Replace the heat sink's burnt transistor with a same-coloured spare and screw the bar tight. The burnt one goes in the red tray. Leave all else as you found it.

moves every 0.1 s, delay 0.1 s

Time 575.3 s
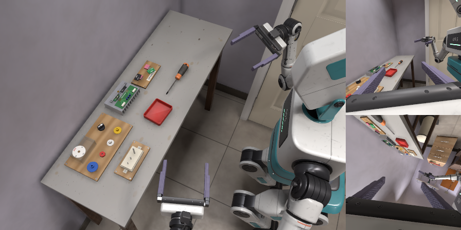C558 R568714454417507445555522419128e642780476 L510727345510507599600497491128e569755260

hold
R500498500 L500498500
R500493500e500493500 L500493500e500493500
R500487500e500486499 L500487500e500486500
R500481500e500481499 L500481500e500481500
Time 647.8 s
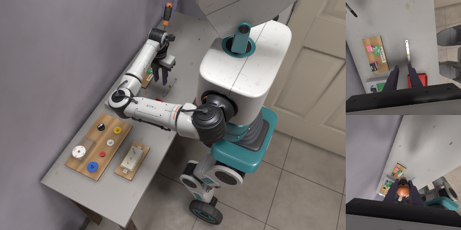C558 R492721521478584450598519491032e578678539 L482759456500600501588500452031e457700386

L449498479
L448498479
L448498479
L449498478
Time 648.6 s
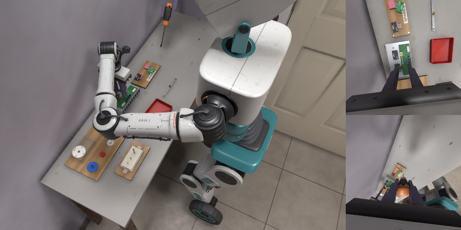C558 R492721521479584450598519491032e578678539 L439757438500600501588500453031e450694364

L486499494
hold
hold
hold
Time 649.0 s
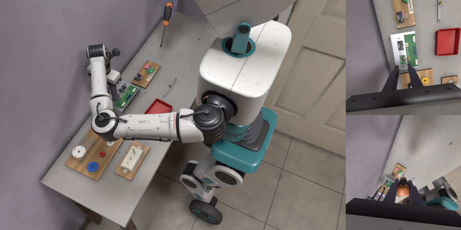C558 R492721521479584450598519491032e578678539 L431757435500600501588500453031e449693362

L500500500
L500501500
L500506500
L501512500
L500516500
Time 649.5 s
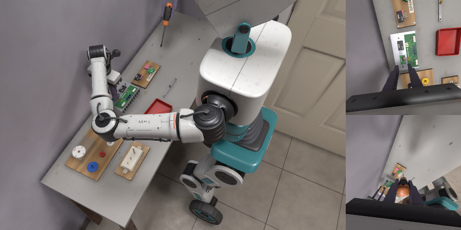C558 R492721521479584450598519491032e578678539 L431760435500600500588500453031e450694362

L500516500
L500513500
L500508500
hold
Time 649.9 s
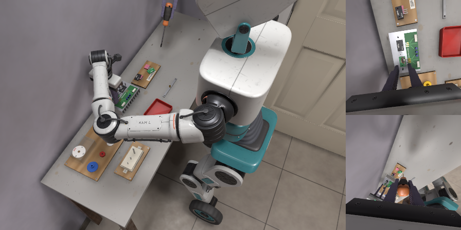C558 R492721521479584450598519491032e578678539 L431765435500600500588500453031e450696362

hold
L500500500500500500468
hold
hold
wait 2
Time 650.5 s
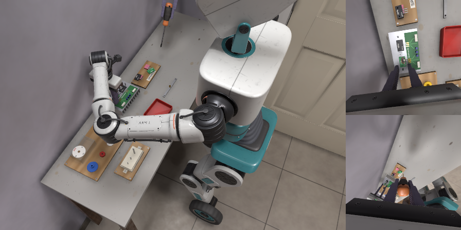C558 R492721521479584450598519491032e578678539 L431765435500600500588500453022e450697362

hold
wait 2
L500497500
L501494500
L502490500500499500500
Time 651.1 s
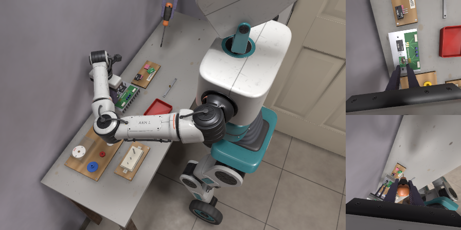C558 R492721521479584450598519491032e578678539 L431764435500600500588500453021e450697362

L504489499500497500500
L512488497500491500500
L523488494499484500500
R500499500 L535492492499475500500
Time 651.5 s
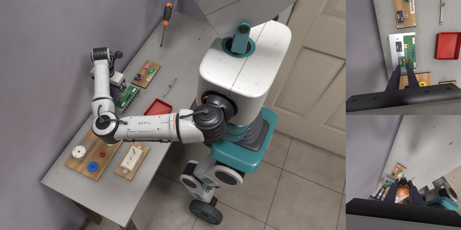C558 R492721521479584450598519491032e578678539 L435760434500600500592500461021e450695361

L543496490500469499500
L547498489500467499500
L549499488500466499500e504515493
L549499488500465499500e504514495
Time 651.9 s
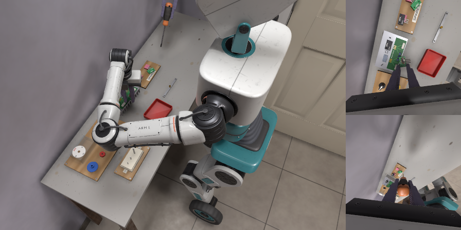C558 R491721521479584450598519491032e578678539 L454758430499600500600501506021e450697356

L548499489500465499500e503510499
L547499490499467499500e500501502
L544499490499469499500e500500505
L534499492500475499500e501502505
